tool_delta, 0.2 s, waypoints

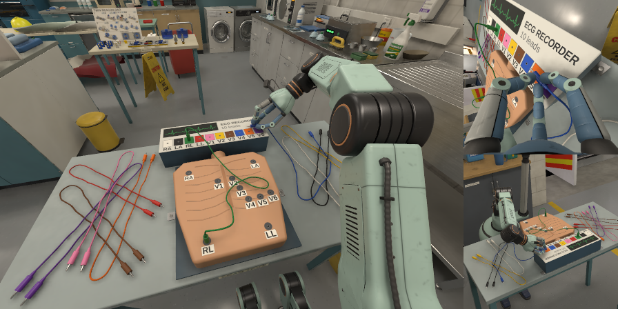R 96 380 530, -69 71 -16, 69 71 16, 10, tips 0 -18 147, 11 1 145, -11 1 146. Base. Head -13 46. Camera 484, 0 72 70, 100 0 0

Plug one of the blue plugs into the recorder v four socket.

R500494496500500500490t500500500i485499493m515498492 E500500
